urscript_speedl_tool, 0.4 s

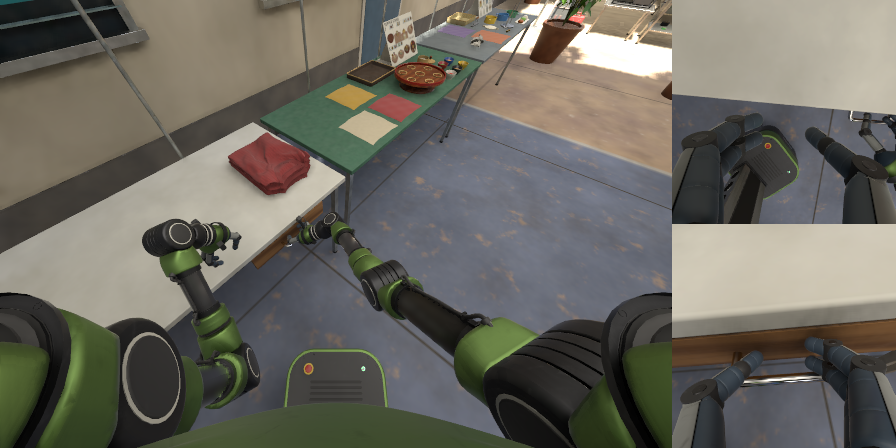R -179 835 536, -58 65 50, 65 0 76, 45, tips 0 -32 145, 12 31 146, -12 30 147. L -356 651 339, -13 99 11, 65 0 76, 46, tips 0 32 145, 12 -31 147, -12 -31 147. Base. Head 0 55. Camera 1562, 0 82 57, 100 0 0

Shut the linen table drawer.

speedl(in_tool([0.003, 0.001, 0.004, 0.00, 0.00, 0.00]), a=5) # right
rq_move(162) # right
set_thumb([0.000, 0.000, 0.000]) # right
set_index([0.000, 0.000, 0.000]) # right
set_middle([0.000, 0.000, 0.000]) # right
speedl(in_tool([0.000, 0.000, 0.000, 0.00, 0.00, 0.00]), a=5) # left
rq_move(162) # left
set_thumb([0.000, 0.000, 0.000]) # left
set_index([0.000, 0.000, 0.000]) # left
set_middle([0.000, 0.000, 0.000]) # left
set_base([0.000, 0.000, 0.000])
set_head([0.00, 0.00])
